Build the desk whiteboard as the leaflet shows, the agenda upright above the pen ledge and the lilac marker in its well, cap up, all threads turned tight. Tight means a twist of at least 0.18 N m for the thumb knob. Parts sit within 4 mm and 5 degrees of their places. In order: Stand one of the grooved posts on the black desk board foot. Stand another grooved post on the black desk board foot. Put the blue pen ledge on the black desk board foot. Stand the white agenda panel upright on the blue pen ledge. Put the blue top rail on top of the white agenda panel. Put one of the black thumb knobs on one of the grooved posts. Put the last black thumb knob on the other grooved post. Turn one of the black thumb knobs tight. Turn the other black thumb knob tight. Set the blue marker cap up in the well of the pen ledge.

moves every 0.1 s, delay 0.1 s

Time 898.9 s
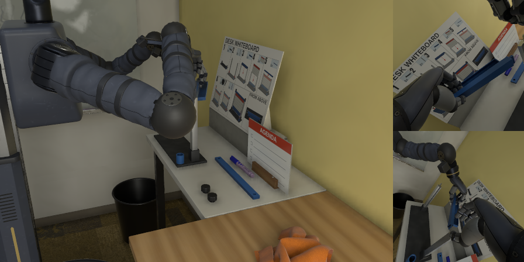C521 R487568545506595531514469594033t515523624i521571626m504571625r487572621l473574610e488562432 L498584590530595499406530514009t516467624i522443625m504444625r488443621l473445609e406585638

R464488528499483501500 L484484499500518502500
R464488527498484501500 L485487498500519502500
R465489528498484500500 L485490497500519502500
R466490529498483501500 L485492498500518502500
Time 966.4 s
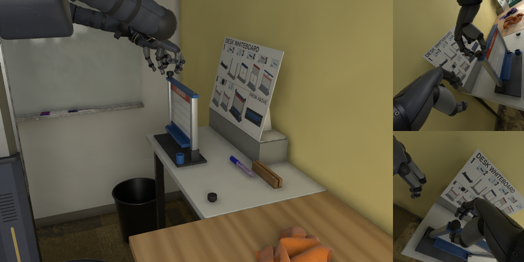C521 R472574603503600499594497533038t515520624i524573625m506573626r490540565l479539559e473525519 L458578638529595487413532537037t515479625i524427626m506428626r490460566l478461560e349519647

R507481482501498499500r500500501 L502489487499486504500
R511485472501497498500e522495474 L503488486499485504500e499488504
R514491464501496498500e524496464 L503488485499485504500e498501499
R516494459502495499500e523498457 L503488486499485504500
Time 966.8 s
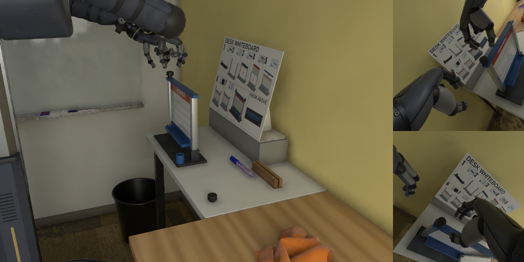C521 R476567594505600501593495536038t515520624i524573625m506573626r490540566l479539560e480522512 L459573633525596492405526518037t515479625i524427626m506428626r490460566l478461560e348512650

R517495455502494498500e523496450 L504489485499483505500
R518495451501494498500 L505490484499482505500
R518497449501494498500 L507491484499481505500
R518500449502494498500 L508494483499481505500
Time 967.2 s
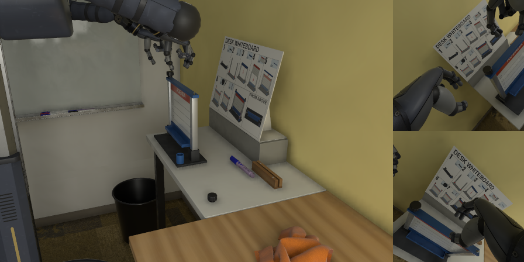C521 R484565574508600504589491544038t515520624i524573625m506573626r490540566l479539560e490521490 L461569626520598496402520493037t515479625i523427626m506428626r490460566l478461560e349519647

R517504449502494498500e506492437 L509495482500482505500
R516508450501495498500e501490438 L509497481500482505500
R516511450501496498500e494492438 L510499480499482505500
R514515450501496499500e489492438 L511501480499482506500
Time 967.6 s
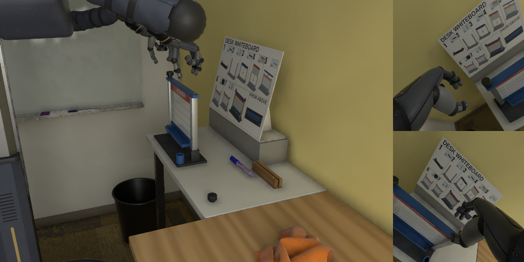C521 R491567552511599508585487551038t515520624i524573625m506573626r490540566l479539560e493518462 L464567618514599499407512466037t515479625i523427626m506428626r490460566l478461560e358534641

R513518451501496499500 L512502479499482506500
R513521453501496499500 L512503478500482506500e542523477
R512524453501497499500 L512503478500482506500e542516479
R511526454501497498500 L511503480500483505500e539512479
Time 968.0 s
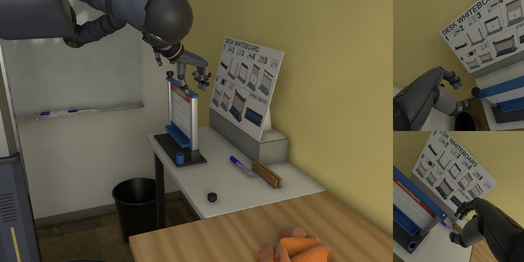C521 R498575530512599510581484556038t515520624i524573625m506573626r490540566l479539560e486514436 L469568609505600500419504441037t515479625i523427626m506428626r490460566l478461560e376546631

R511527455501496498500 L508502485500487504500
R511528456501496499500 L505501490499491503500
R510530458502496499500 L503501495
R510532459502496498500
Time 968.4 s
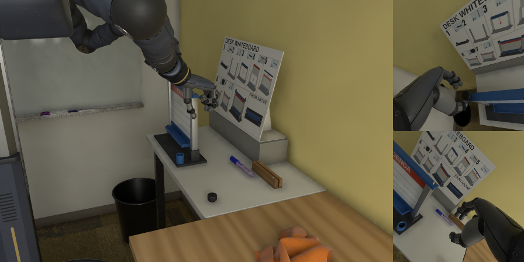C521 R503588511514598512578481560038t515520624i524573625m506573626r490540566l479539560e475510418 L472569603500600499431500427037t515479625i523427626m506428626r490460566l478461560e389550623

R509535461502495497500
R509537465502494497500
R507540470503493497500e489511495
R506540474503493497500e489518499 L500500500
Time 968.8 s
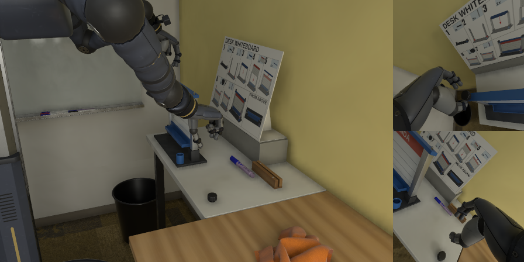C521 R507606493517597518570475567038t515520624i524573625m506573626r490540566l479539560e466512410 L472569603500600500431500428037t515479625i523427626m506428626r490460566l478461560e390551623

R504535481502494498500e486522499
R503529486502495498500e486522500
R503525487501495497500e489520502
R503525487501495497500e495516506
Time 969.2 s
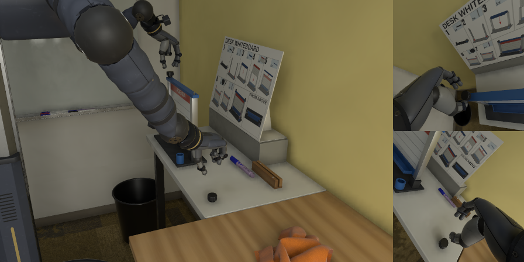C521 R509620485518596522563472572038t515520624i524573625m506573626r490540566l479539560e461521410 L472569603500600500431500428037t515479625i523427626m506428626r490460566l478461560e390551623

R503525488502496498500
R502520491502496499500
R501510496
hold
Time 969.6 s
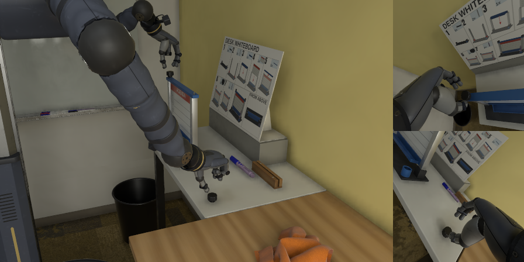C521 R510628481519595525559469575038t515520624i524573625m506573626r490540566l479539560e462525413 L472569603500600500431500428037t515479625i523427626m506428626r490460566l478461560e390551623

hold
hold
hold
R501502500498502501500
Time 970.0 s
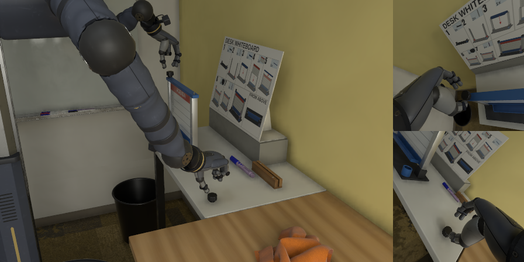C521 R510628481519595525559469575038t515520624i524573625m506573626r490540566l479539560e462525414 L472569603500600500431500428037t515479625i523427626m506428626r490460566l478461560e390551623

R502504501496505503500
R502505502495506505500
R500504502495506505500
R500504502495506505500
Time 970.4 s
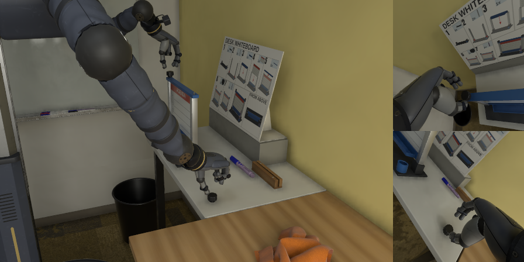C521 R510630482515597518566477572038t515520624i524573625m506573626r490540566l479539560e460527414 L472569603500600500431500428037t515479625i523427626m506428626r490460566l478461560e390551623

R500505503494506506500
R501507503493508507500
R502510500492509508500
R501513499492508508500
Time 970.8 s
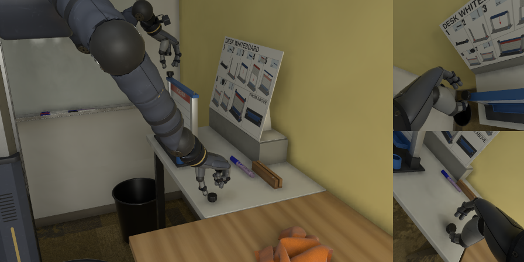C521 R510633483507599508575490566038t515520624i524573625m506573626r490540566l479539560e465526417 L472569603500600500431500428037t515479625i523427626m506428626r490460566l478461560e390551623

R501513499494506506500
R500511500497503503500
R500508499
hold
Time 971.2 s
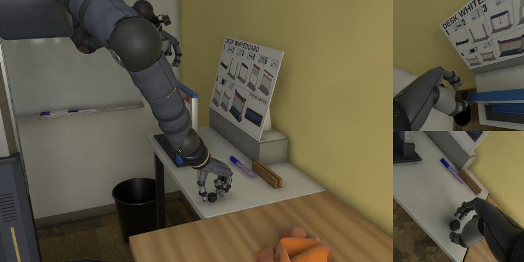C521 R510638482500600500580500561038t515520624i524573625m506573626r490540566l479539560e472525423 L472569603500600500431500428037t515479625i523427626m506428626r490460566l478461560e390551623

R500501500
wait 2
Rt500505500i500496501m500494500
hold
Rt500505500i500495500m500494500
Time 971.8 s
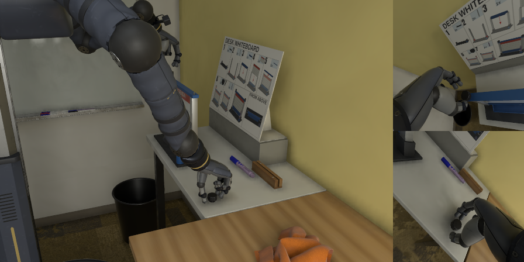C521 R510639482500600500580500561033t515522624i524571626m506570626r490540566l479539560e472526424 L472569603500600499431500428037t515479625i523427626m506428626r490460566l478461560e390551623

Rt500505500i500493500m500494500
Rt500504500i500494500m500494500
Rt500505500i500494500m500494500
Rt500501499i500498499m500498499
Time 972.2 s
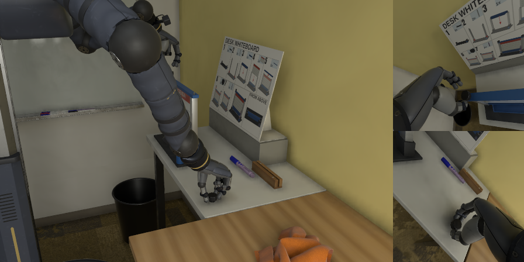C521 R510639482500600500580500561023t515526625i524565626m506564626r490540566l479539560e472526424 L472569603500600500431500428037t515479625i523427626m506428626r490460566l478461560e390551623

Rt501508498i499496499m500496498r500500499l500500499
Rt501516496i499494498m500493497r500500497l501500497
Rt502520494i499492497m499491496
R500498500t501518495r500500497l501501497
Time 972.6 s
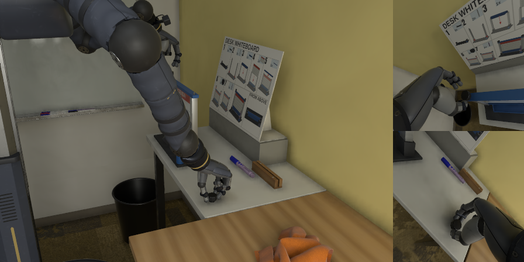C521 R510639482500600500580500561021t515527624i524563626m507563626r490540565l479539558e472526424 L472569603500600500431500428037t515479625i523427626m506428626r490460566l478461560e390551623

R500494500t501518495i499491497m499490496r500500497l501500497
R500488500r500500497l500500498
R500480500r500500497l500500498
R500477501
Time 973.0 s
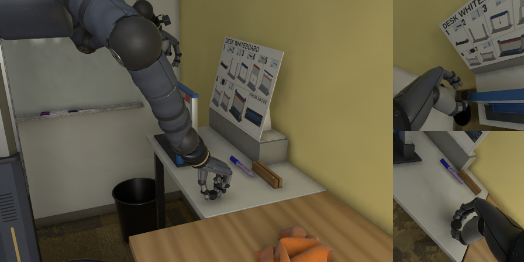C521 R510635482500600500580500561019t515528624i524563625m506562625r490540560l479539555e473522422 L472569603500600500431500428037t515479625i523427626m506428626r490460566l478461560e390551623

R499487500r500501497l500501498
hold
R500500500
Ri498491498r499501499l500501499
